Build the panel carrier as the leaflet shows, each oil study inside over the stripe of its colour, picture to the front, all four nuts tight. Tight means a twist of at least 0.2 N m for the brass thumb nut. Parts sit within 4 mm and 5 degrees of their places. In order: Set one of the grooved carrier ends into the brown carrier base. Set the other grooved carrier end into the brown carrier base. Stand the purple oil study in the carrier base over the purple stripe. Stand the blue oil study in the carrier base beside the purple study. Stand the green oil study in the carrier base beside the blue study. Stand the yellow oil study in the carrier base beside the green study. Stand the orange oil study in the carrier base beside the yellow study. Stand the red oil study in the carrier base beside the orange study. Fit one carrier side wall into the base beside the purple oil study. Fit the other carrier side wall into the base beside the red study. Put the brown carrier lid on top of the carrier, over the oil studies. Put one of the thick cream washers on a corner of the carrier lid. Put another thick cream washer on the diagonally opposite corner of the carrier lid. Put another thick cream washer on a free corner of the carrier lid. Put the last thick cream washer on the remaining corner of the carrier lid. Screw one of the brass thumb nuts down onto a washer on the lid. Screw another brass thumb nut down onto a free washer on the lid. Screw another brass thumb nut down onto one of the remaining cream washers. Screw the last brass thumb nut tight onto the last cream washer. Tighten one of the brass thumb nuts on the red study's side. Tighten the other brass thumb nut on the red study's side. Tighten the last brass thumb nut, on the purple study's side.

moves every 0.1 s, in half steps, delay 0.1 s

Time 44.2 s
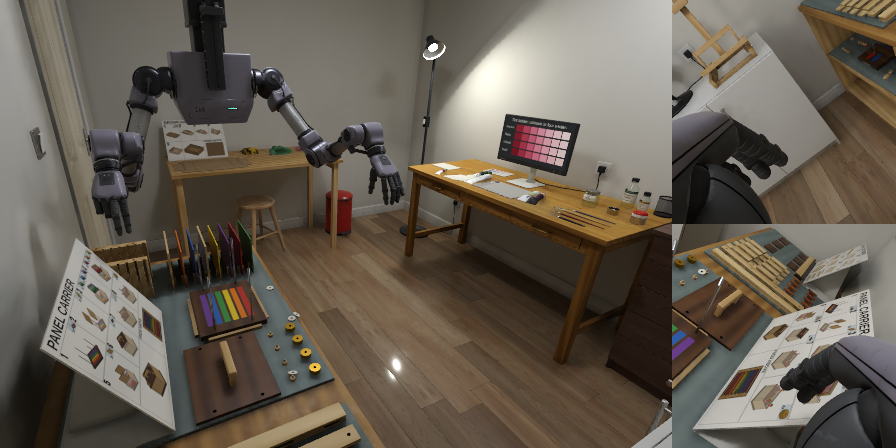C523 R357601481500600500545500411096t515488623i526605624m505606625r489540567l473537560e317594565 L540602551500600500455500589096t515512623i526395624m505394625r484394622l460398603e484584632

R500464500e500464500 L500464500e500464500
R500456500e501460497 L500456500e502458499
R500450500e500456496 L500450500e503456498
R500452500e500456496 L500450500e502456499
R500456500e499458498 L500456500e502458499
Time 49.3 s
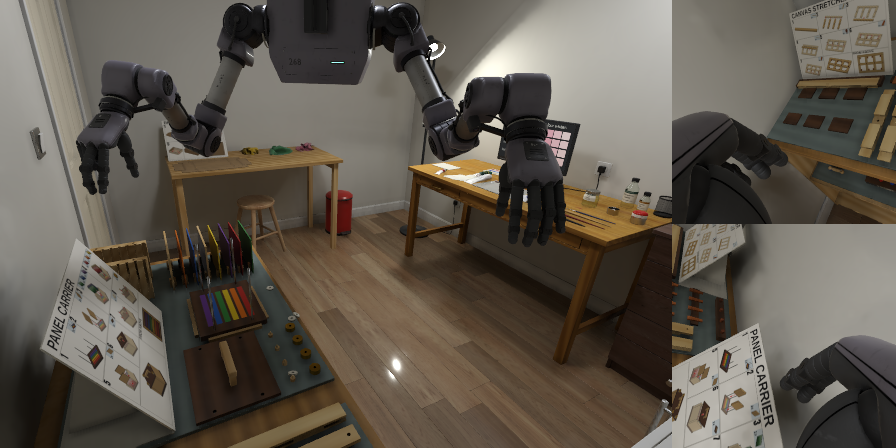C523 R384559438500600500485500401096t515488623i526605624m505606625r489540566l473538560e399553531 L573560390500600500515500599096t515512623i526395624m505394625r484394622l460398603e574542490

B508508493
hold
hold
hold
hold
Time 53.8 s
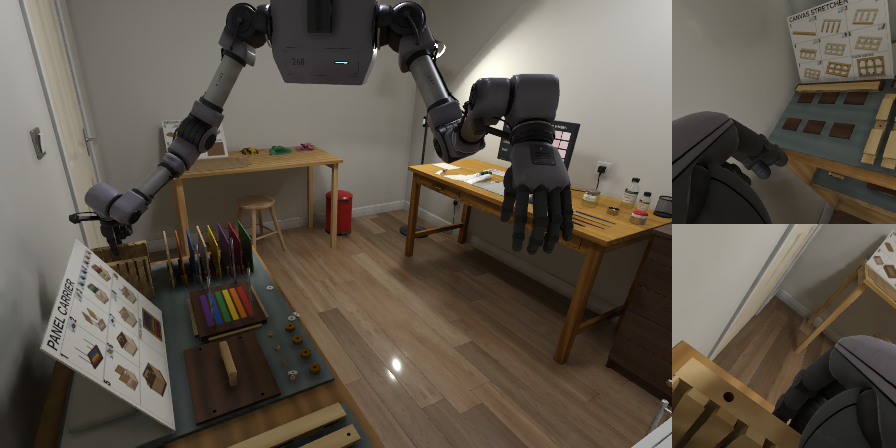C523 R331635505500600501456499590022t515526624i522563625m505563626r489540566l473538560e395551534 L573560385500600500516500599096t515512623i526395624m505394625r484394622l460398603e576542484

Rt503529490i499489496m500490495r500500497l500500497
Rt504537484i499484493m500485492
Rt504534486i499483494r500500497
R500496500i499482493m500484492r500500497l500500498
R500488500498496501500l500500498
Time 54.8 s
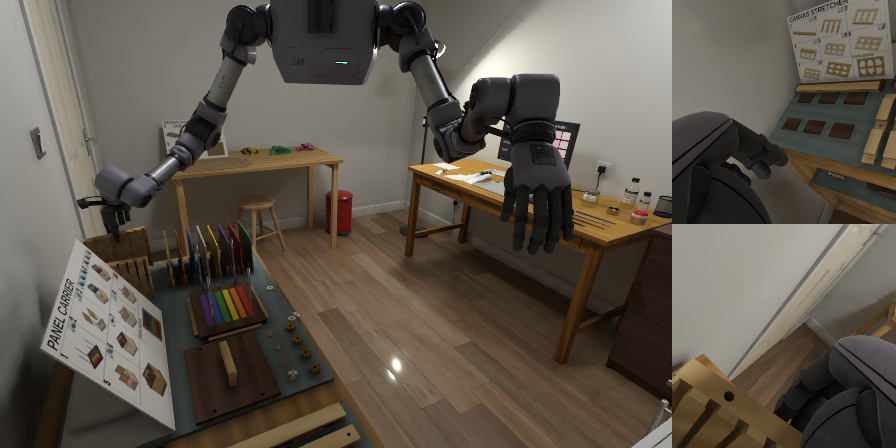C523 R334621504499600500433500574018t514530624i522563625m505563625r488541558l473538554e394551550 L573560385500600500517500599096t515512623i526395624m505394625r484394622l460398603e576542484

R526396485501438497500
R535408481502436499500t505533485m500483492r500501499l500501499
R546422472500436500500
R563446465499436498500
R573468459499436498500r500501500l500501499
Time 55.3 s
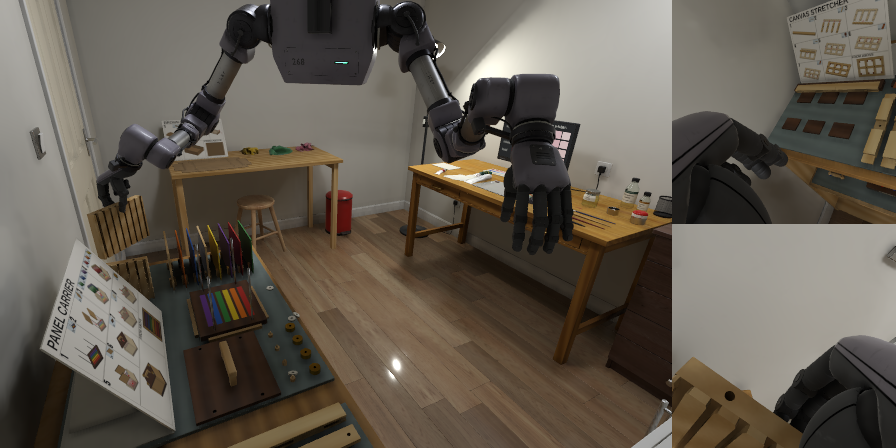C523 R345596498500600500403500524018t514530624i522563625m505563625r488542556l472539552e387543572 L573560385500600500516500599096t515512623i526395624m505394625r484394622l460398603e576542484

R585482455499434498500
R588488453500436500500
R588490453500436500500
R591490449499434498500
R587490451499436498500
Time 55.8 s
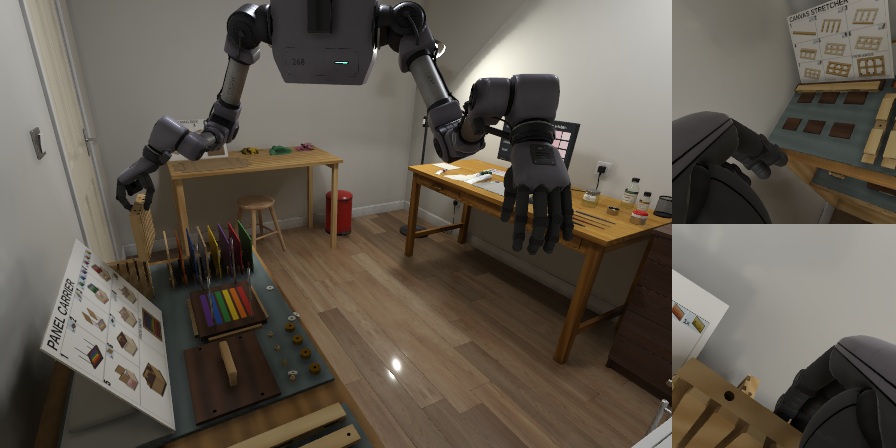C523 R371592484500600501410500457018t515530624i522563625m505563625r488543556l472540551e407553575 L573560385500600500516500599096t515512623i526395624m505394625r484394622l460398603e576542484

R590490452499434498500
R590490452499434498500
R589490450499436498500
R589490450499436498500
R592490451499434498500
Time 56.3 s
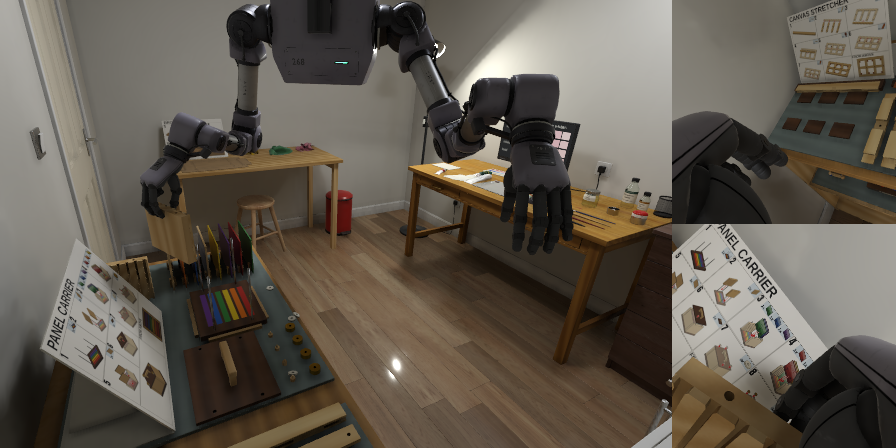C523 R393590472500600501446500416018t515530624i522563625m505563625r488543556l472540551e424558571 L573560385500600500516500599096t515512623i526395624m505394625r484394622l460398603e576542484

R590490452499436498500
R590490452499436498500
R592490451499434498500
R590490452501436497500
R587490451501436497500
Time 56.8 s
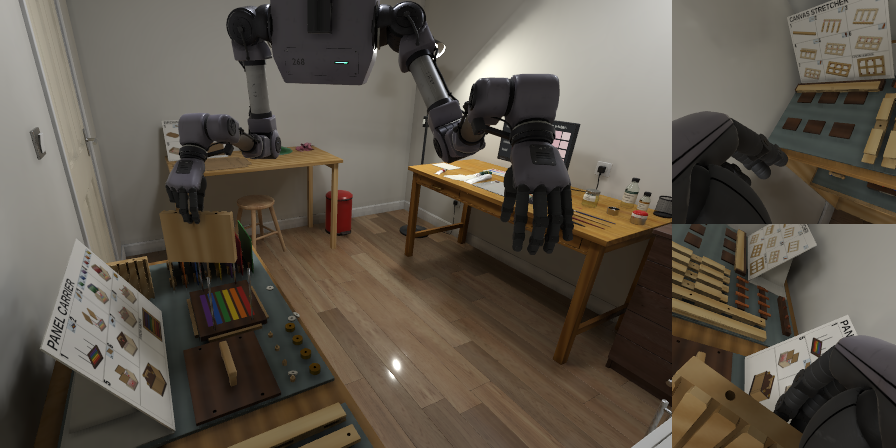C523 R420587458499600500510500401018t515530624i522563625m505563625r488543556l472540551e445562552 L573560386500600500516500599096t515512623i526395624m505394625r484394622l460398603e576542484

R579490456499442498500
R560494469501456497500
R539498480502472499500
R519504489500486500500
R507508496
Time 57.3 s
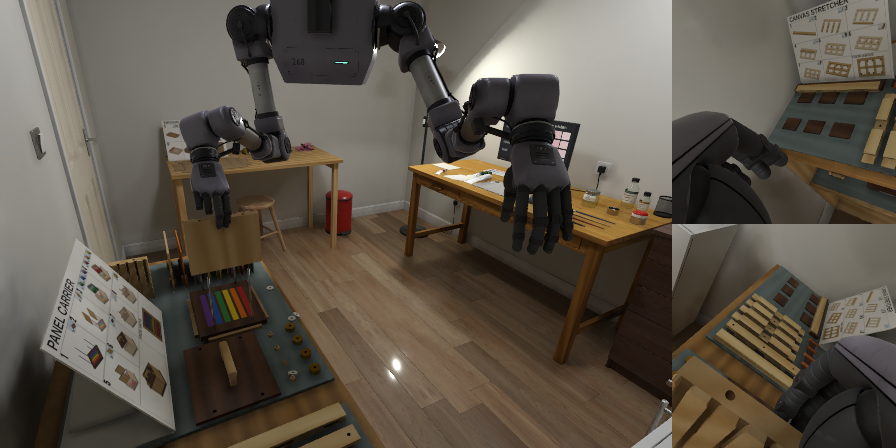C523 R434586450500600500544500410018t515530624i522563625m505563625r488543556l472540551e452560540 L573560385500600500516500599096t515512623i526395624m505394625r484394622l460398603e576542484

R500510500
R498506501t506533485
R500502500
hold
hold
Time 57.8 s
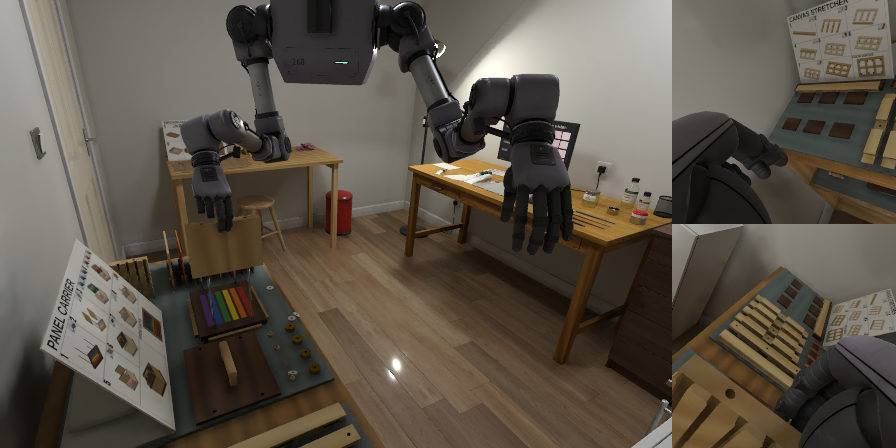C523 R434588450500600500544500410018t516530624i522563625m505563625r488543556l472540551e452560541 L573560385500600500516500599096t515512623i526395624m505394625r484394622l460398603e576542484

hold
R498500501500498500500
R497502502499494498500
R497504504499492498500
R498506501
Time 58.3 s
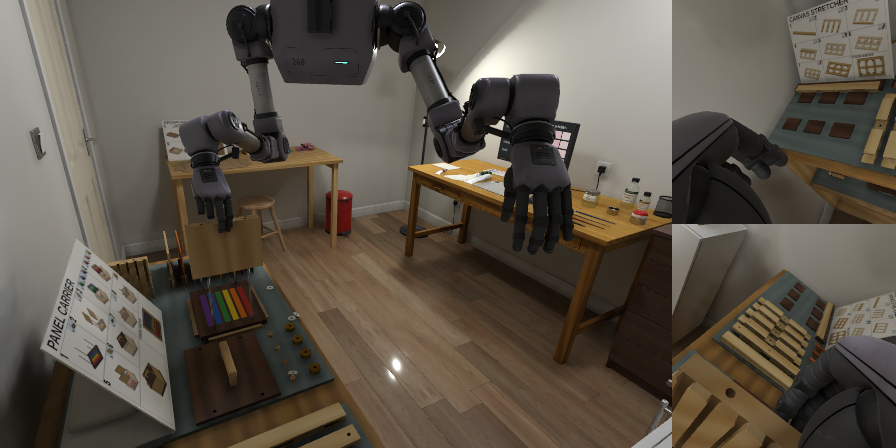C523 R434589450501600499547499412018t516530624i522563625m505563625r488543556l472540551e450561542 L573560385500600500516500599096t515512623i526395624m505394625r484394622l460398603e576542484

R500508500
R500506500
R500506500
R500506500
R500504500
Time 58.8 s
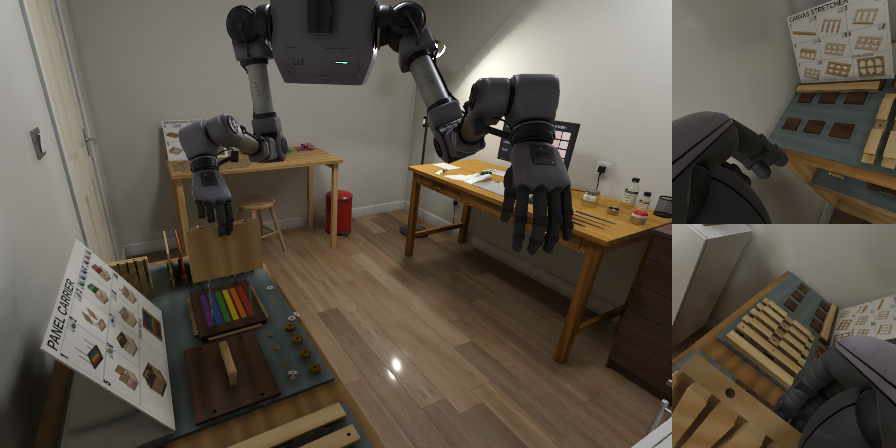C523 R434591450501600499548499412018t516530624i522563625m505563625r488543556l472540551e449561543 L573560385500600500516500599096t515512623i526395624m505394625r484394622l460398603e576542484

hold
Rt503533485
hold
hold
R500522500
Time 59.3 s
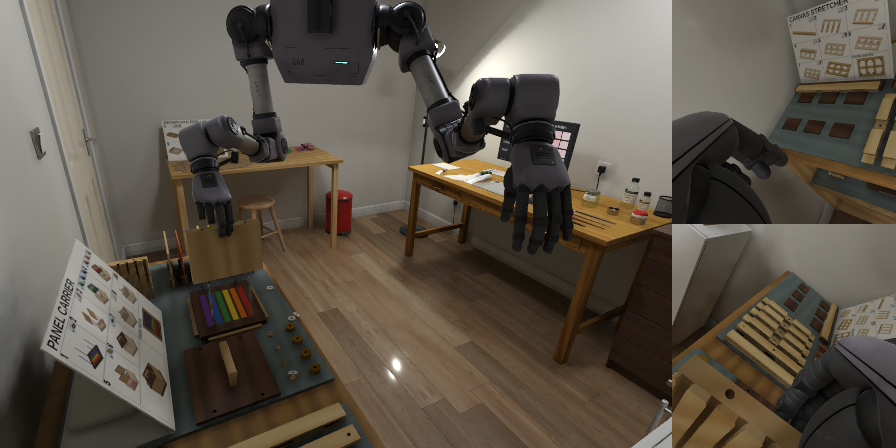C523 R434592451501600499548499412018t515530624i522563625m505563625r488543556l472540551e449561543 L573560385500600500516500599096t515512623i526395624m505394625r484394622l460398603e576542484

R500548500
R498562501
R498566501
R500570500
R500570500
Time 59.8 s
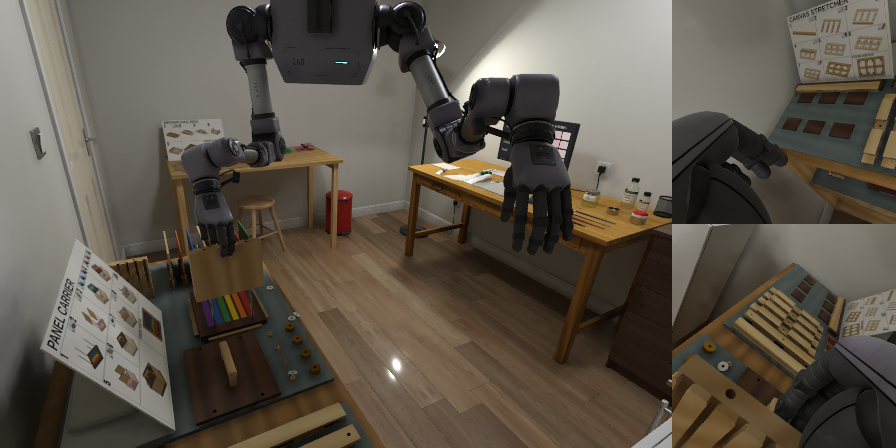C523 R434606451501600500548499412018t515530624i522563625m505563625r488543556l472540551e447561546 L573560385500600500516500599096t515512623i526395624m505394625r484394622l460398603e576542484

R500570500
R500568500
R500562500
R500556500
R500540500
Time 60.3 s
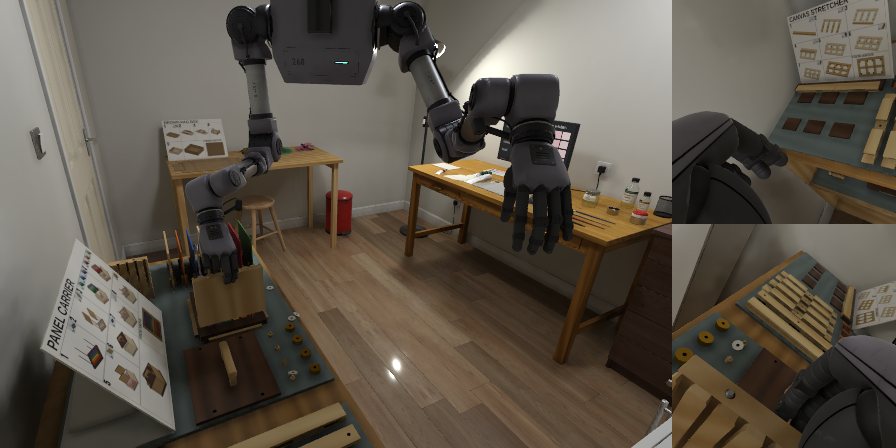C523 R434627451501600499548499412018t515530624i522563625m505563625r488543556l472540551e444562545 L573560385500600500516500599096t515512623i526395624m505394625r484394622l460398603e576542484

R500524500
R500512500
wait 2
Rt502518494i499491497m500492496
R500498500t501500500i500499500m500499500
Rt500499500i500501500m500501500
R500492500
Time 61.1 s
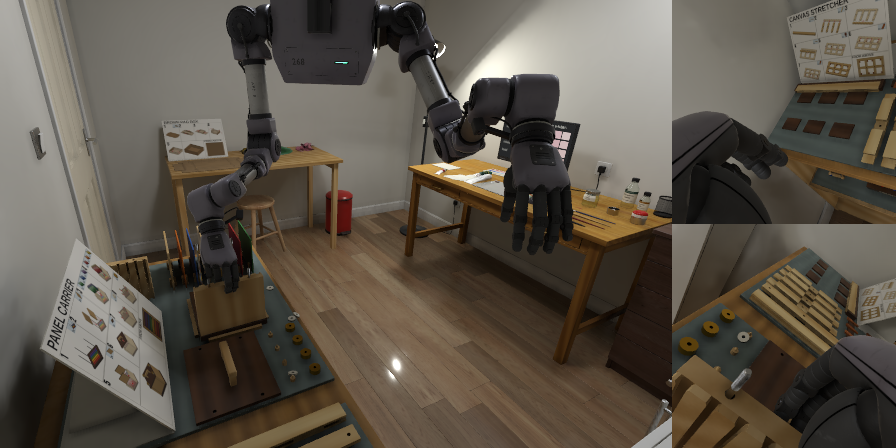C523 R434630451501600499548499412021t516528624i522564625m505564625r488543556l472540551e443562545 L573560385500600500516500599096t515512623i526395624m505394625r484394622l460398603e576542484

R494472501
R487450505t500501500i500500499m500500499
R481436506t500497500i500504500m500504500
R474436507t500493500i501508500m500508500r500498504l500499503
R458456512r500497506l500499504
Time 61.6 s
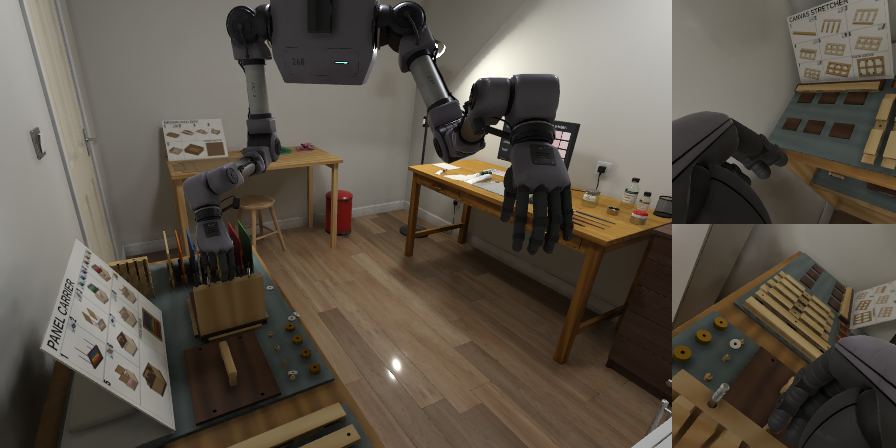C523 R432621451501600499548499412022t515528624i522565625m505565625r488543556l472540551e443562547 L573560385500600500517500599096t515512623i526395624m505394625r484394622l460398603e576542484

R440486520r500497507l500499504
R420504524r500499506l500499505
R405510527500502500500
R402514529l500499504
R400516530r500500501
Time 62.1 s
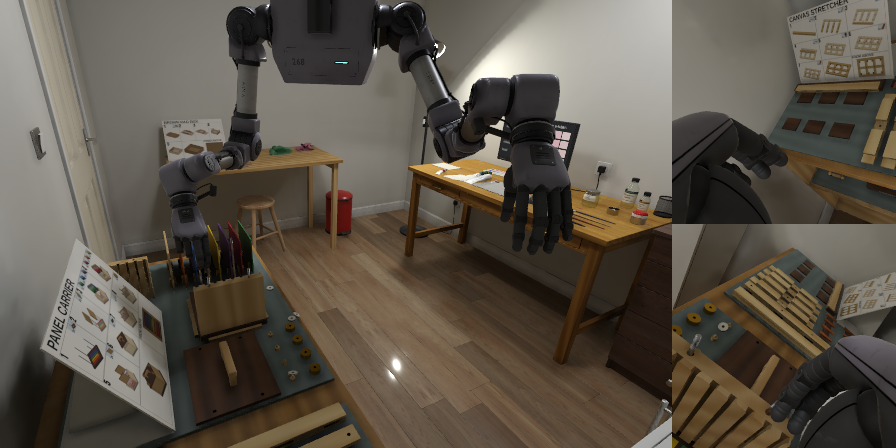C523 R414616457500600499547499412036t515521624i523573625m505572625r489540565l473538558e423561554 L573560385500600500517500599096t515512623i526395624m505394625r484394622l460398603e576542484

R397514530
R402512529500502500500
R400514530
R400514530
R399514529
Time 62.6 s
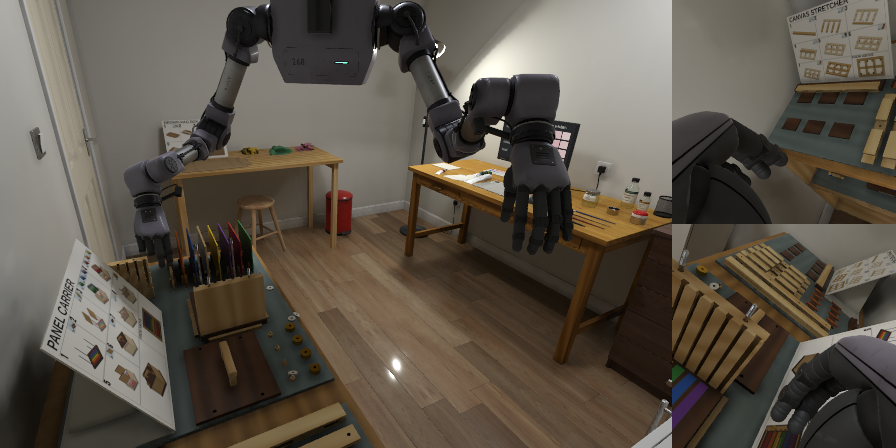C523 R383620466501600500546499411036t515521624i523573625m505572625r489540566l473538560e393550560 L573560385500600500516500599096t515512623i526395624m505394625r484394622l460398603e576542484

R400514530500502500500
R402514529
R404514528
R407514526501502502500
R418512525
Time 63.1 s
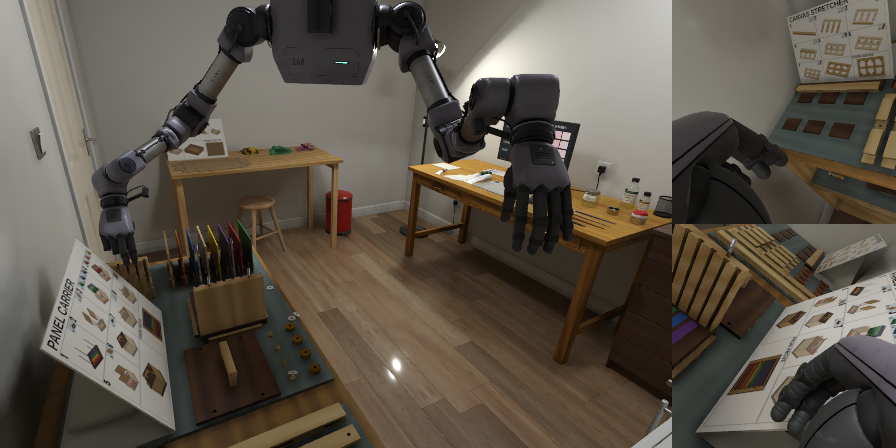C523 R356624474501600499545499411036t515521624i523573625m505572625r489540566l473538560e379540557 L573560385500600500516500599096t515512623i526395624m505394625r484394622l460398603e576542484

R442512519
R465512511
R486510503
hold
hold
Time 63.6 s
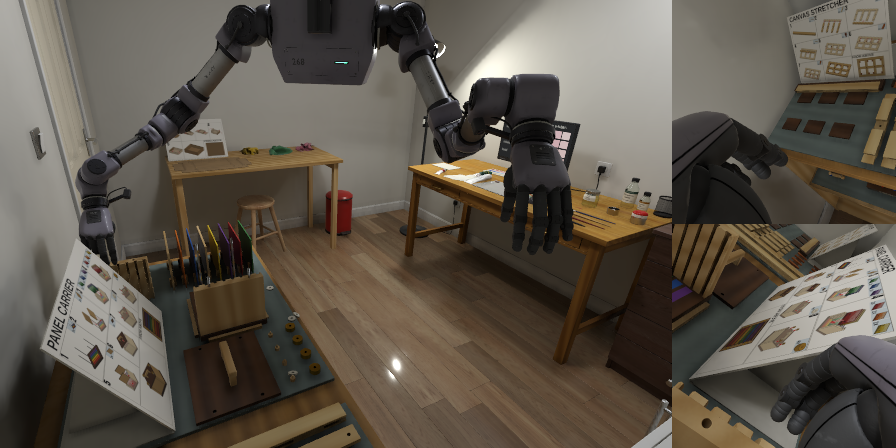C523 R345627478500600500545500411036t515521624i523573625m505572625r489540566l473538560e377539551 L573560385500600500516500599096t515512623i526395624m505394625r484394622l460398603e576542484

hold
R500516500t500502500i500498500m500498500
R501534502t500505500l500500499
R503536501t500500501i500500501m500499500l500499500
R500530500t500501500i500499500m500499500l500499500
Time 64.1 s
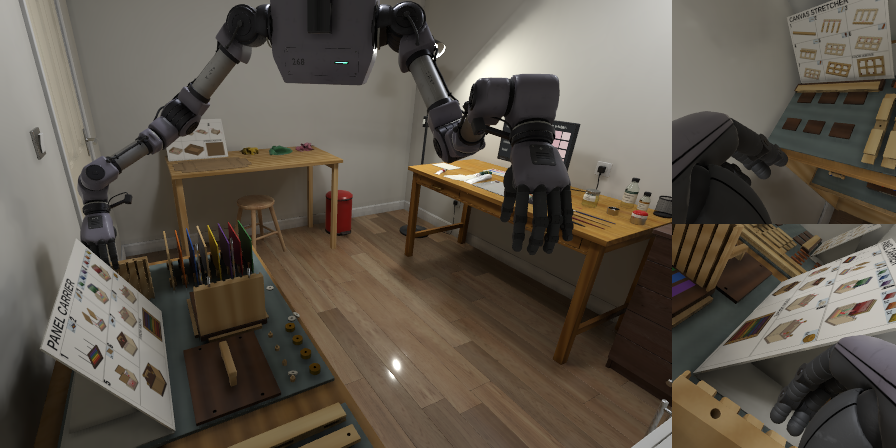C523 R345632478500600500545500411032t515524624i523571625m505571625r489540566l473538559e379540548 L573560385500600500516500599096t515512623i526395624m505394625r484394622l460398603e576542484

R499518498t500509498i500495499m500495499r500500499l500500499
Rt499500500i500499500m500499500r500500501l500501500
Rt500498500
Rt500497501i500500501m500500501r500500501l500500501
Rt500503500i500496500m500496500
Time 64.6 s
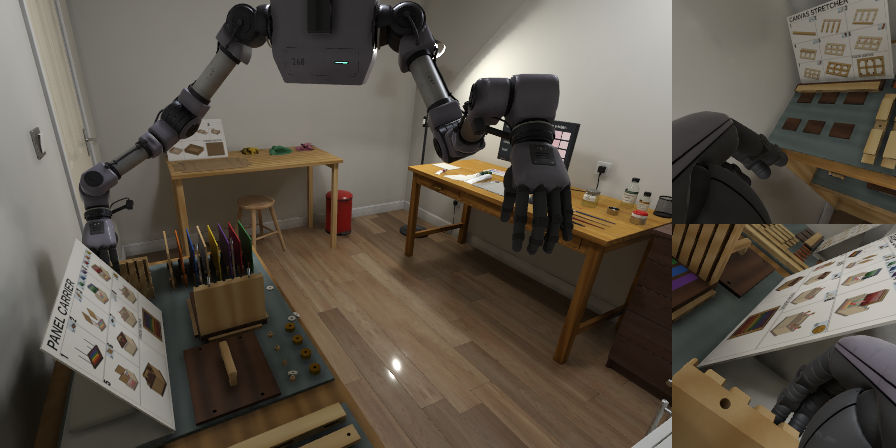C523 R345635478500600500545500411031t515524624i523570626m505569625r489540566l473538559e380542544 L573560385500600500516500599096t515512623i526395624m505394625r484394622l460398603e576542484

Ri499494499
Rt500504500i499494500m500495500
Rt500504500i500495500m500496500
Rt500499500i500498500m500496500
Rt501506499i500497499m500498499r500500499
Rt502520494i499491497m500492497r500500497l500500498
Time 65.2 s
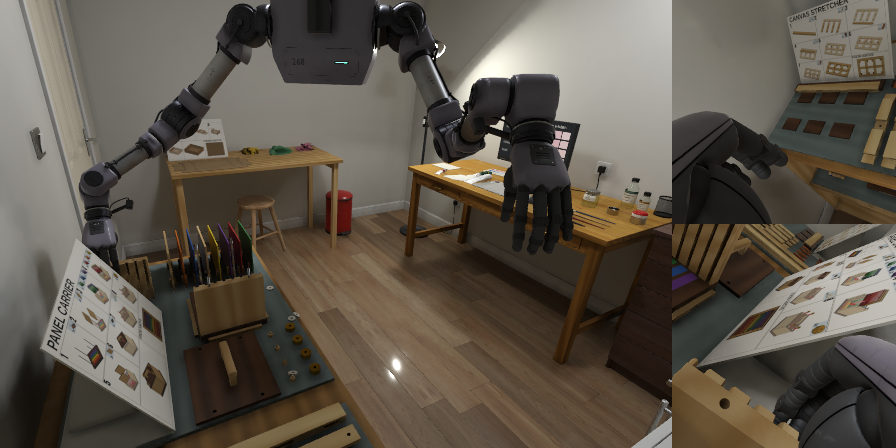C523 R345635478500600500545500411022t515527625i522564626m505564625r489540566l473538560e380542544 L573560385500600500516500599096t515512623i526395624m505394625r484394622l460398603e576542484

Rt504533487i499485495m500487494
Rt504535484i499483493m500484492r500500497l500500497
R500498500t504534485i498481493m500483492r500500497
R500496500r500500497l500500498
R498488501r500500497l500500498
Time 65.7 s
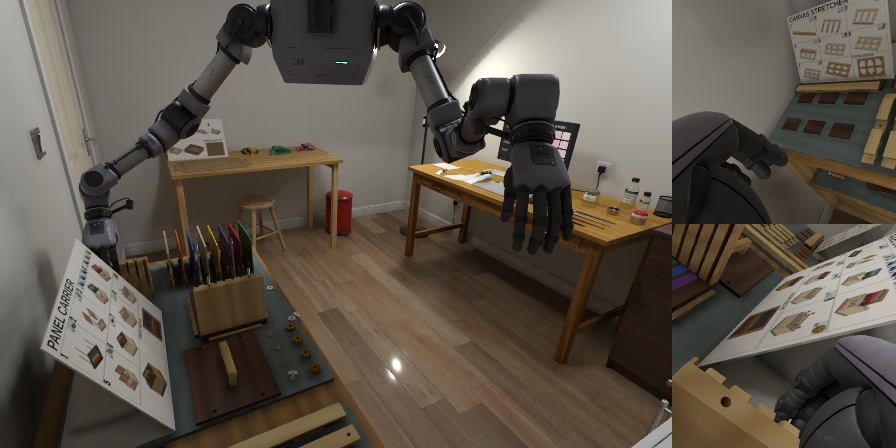C523 R345635478500600500545500411018t515531624i522563625m505563625r489540562l473538557e380542544 L573560385500600500516500599096t515512623i526395624m505394625r484394622l460398603e576542484

R497470499r500500497l500500498
R497452499
R498432501r500501497l500501498
R498414501
R499408498
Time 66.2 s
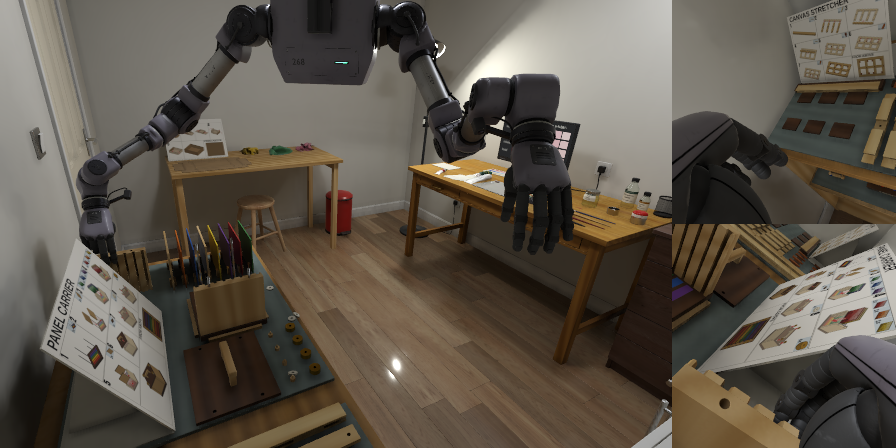C523 R345623478500600500545500411018t514530624i522563625m505563625r488541558l473538554e374535557 L573560385500600500517500599096t515512623i526395624m505394625r484394622l460398603e576542484

R499408498r500501499l500501498
R500412500
R500418500
R502436499r500501499l500501499
R499456498
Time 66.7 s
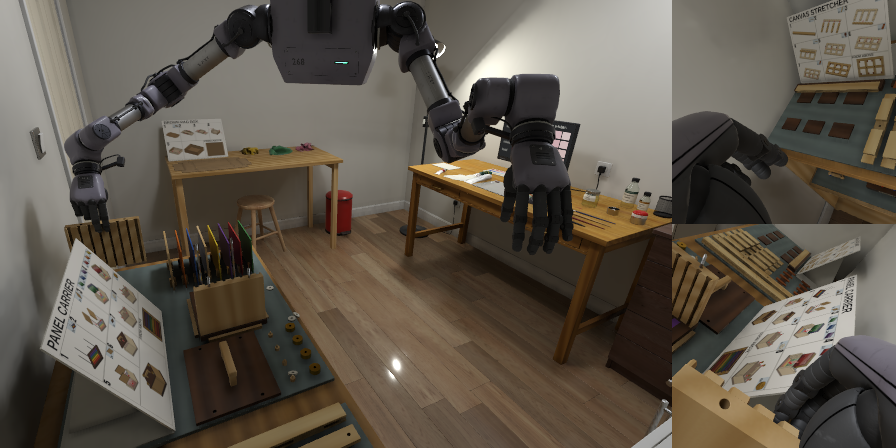C523 R345601478500600500545500411018t514530624i522563625m505563625r488542556l472539552e363519565 L573560385500600500517500599096t515512623i526395624m505394625r484394622l460398603e576542484

R500476500
hold
hold
hold
R499498498
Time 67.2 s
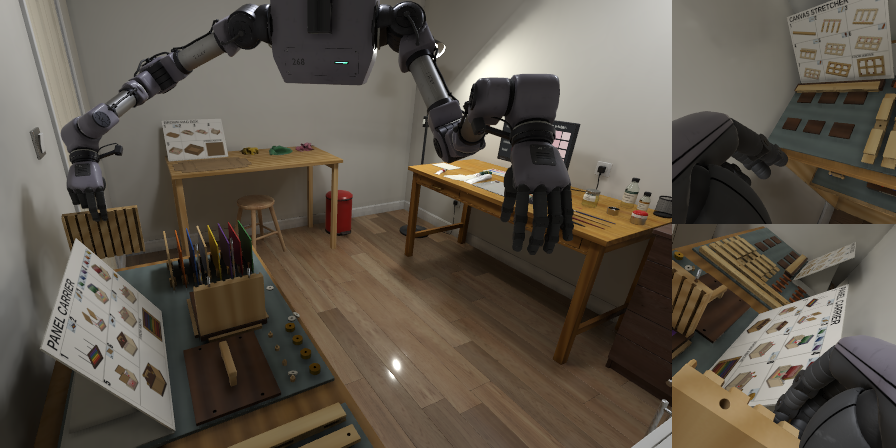C523 R345595478500600500545500411018t514530624i522563625m505563625r488543555l472540551e359511566 L573560385500600500516500599096t515512623i526395624m505394625r484394622l460398603e576542484

B494504501
B485512503
B475521505
B466528506
B458534508
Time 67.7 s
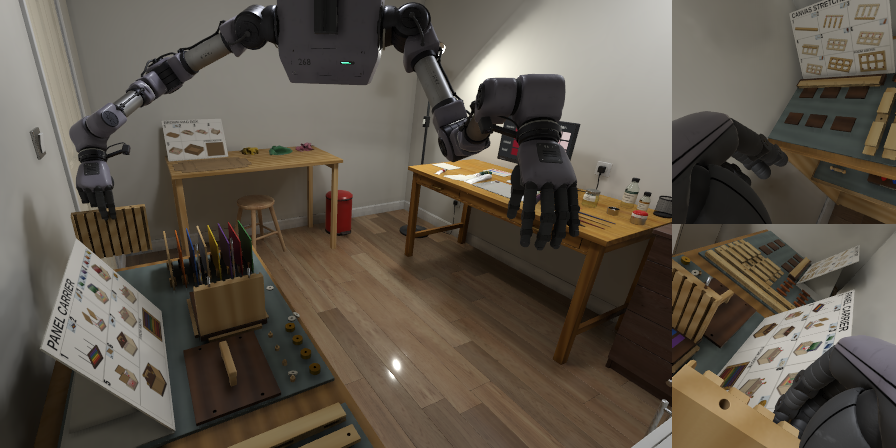C523 R351595482500600500546500411018t514530624i522563625m505563625r488543555l472540551e364511570 L580560391500600500516500599096t515512623i526395624m505394625r484394622l460398603e582542489

B454537509
B452539509
B454538509
B458535508
B464530507
